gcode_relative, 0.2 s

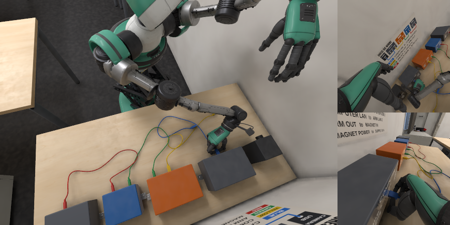R 689 -136 768, 45 -29 -85, -50 -87 3, 7, tips 18 30 106, 18 61 109, 6 44 74, -10 40 66, -21 39 60. L 595 -11 1220, 4 -7 -100, -61 78 -8, 96, tips 15 12 123, 21 -106 124, 4 -106 125, -13 -107 122, -28 -104 102. Base. Camera 581 -434 1516, -25 36 -90, 75 66 6

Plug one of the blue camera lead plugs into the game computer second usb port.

T1 G91 G1 X0.0 Y0.0 Z0.0 A0.0 B0.0 C0.0 S3.3
T1 M100 (thumb) 0.0 3.2 0.1
T1 M100 (index) -0.2 1.0 -0.5
